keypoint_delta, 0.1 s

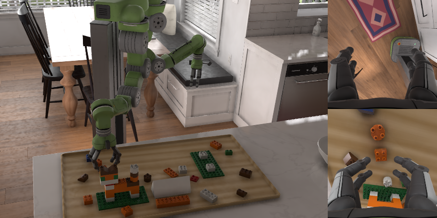R -214 922 1277, 0 100 -1, 89 0 46, 53, tips 18 -34 147, 18 35 147, -18 34 147, -18 -34 146. L 230 909 2174, 0 100 0, -20 0 -98, 126, tips 18 74 147, 18 -74 147, -18 -74 147, -18 74 147. Base. Camera 982, 1 46 89, 100 -3 0

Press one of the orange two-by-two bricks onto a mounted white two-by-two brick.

R500503499498499501498500500i500500500m500500500r500500500 L500500500500500500501500500 B500500500
